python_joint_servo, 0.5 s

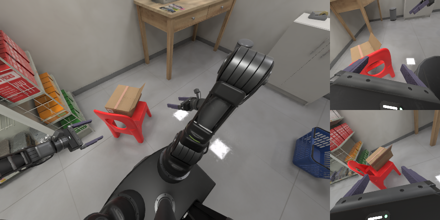R joints 66 1 -11 142 79 57 37, 339 -422 661, 84 17 -51, 5 -97 -24, 110. L joints 3 27 -11 116 59 50 19, 506 80 664, 21 -80 -57, -94 1 -35, 110. Torso joints 283. Camera 24 -48 1279, 42 -37 -83, -67 -75 0
right.servo_j([1.159, 0.016, -0.193, 2.486, 1.372, 0.990, 0.641])
right.gripper.move(0.110)
left.servo_j([0.054, 0.469, -0.195, 2.029, 1.025, 0.869, 0.339])
left.gripper.move(0.110)
torso.move(0.283)

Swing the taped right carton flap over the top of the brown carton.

right.servo_j([1.111, 0.091, -0.153, 2.460, 1.467, 0.941, 0.579])
right.gripper.move(0.070)
left.servo_j([0.053, 0.468, -0.196, 2.028, 1.023, 0.870, 0.342])
